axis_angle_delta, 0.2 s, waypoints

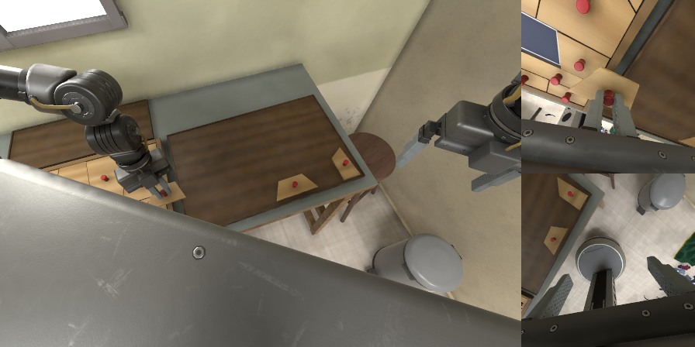R 370 -210 327, 0 1 -100, -8 -100 -1, 110. L 265 341 88, -13 -17 -98, 78 -62 0, 15. Base. Camera 111 19 667, 44 14 -89, 30 -96 0

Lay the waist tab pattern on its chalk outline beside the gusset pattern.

right position: 0.0 0.0 0.0
left position: -3.2 4.3 0.0; rotation: -0.04 0.59 -0.81 0.5; gripper: 0.9
base: 0.0 0.0 0.0
